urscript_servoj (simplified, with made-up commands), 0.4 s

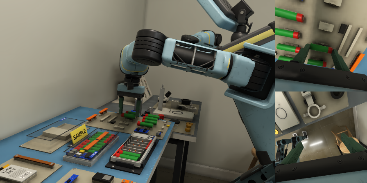R joints 133 -4 75 115 72 99 67, 305 -546 205, 0 0 -100, 0 -100 0, 110. L joints 133 30 -112 96 -81 74 161, 533 145 40, 0 0 -100, 99 14 0, 64. Torso joints 352. Base. Camera 80 1151 341, 38 -91 -18, -91 -40 9
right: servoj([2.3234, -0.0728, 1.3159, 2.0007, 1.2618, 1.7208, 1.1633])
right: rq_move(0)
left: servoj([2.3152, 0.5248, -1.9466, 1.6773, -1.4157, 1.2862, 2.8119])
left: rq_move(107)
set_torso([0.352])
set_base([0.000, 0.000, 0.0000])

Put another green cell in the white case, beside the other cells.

left: servoj([2.4031, 0.7141, -1.9338, 1.8395, -1.3972, 1.3551, 2.7815])
left: rq_move(118)
